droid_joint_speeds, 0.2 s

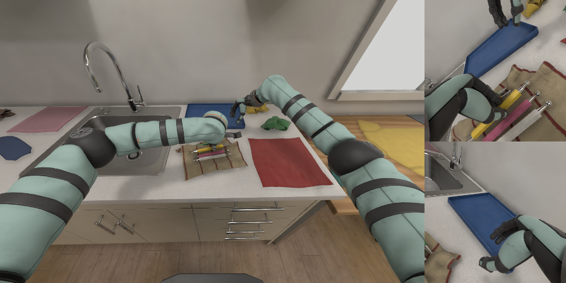R joints 79 36 -42 59 97 -77 38, 682 -102 1012, -12 31 -94, 94 34 0, 36, tips 12 15 104, 18 63 106, 3 64 105. L joints 89 30 -73 89 79 -102 127, 572 -5 946, 2 -8 -100, -97 -24 0, 7, tips 12 -27 105, 16 -47 106, 4 -47 106. Torso joints 233. Base. Head 0 35. Camera 155 -1 1362, 73 0 -68, 0 -100 0

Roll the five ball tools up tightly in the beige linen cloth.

[0.00, 0.00, 0.00, 0.00, 0.00, 0.00, 0.00, 0.55, 0.000, 0.000, 0.000, 0.000, 0.000, 0.000, 0.000, 0.000, 0.000, -0.02, -0.01, -0.01, -0.01, -0.04, 0.02, 0.00, 1.00, 0.000, 0.000, 0.000, 0.000, 0.000, 0.000, 0.000, 0.000, 0.000, 0.000, 0.000, 0.000, 0.00, 0.00, 0.00]
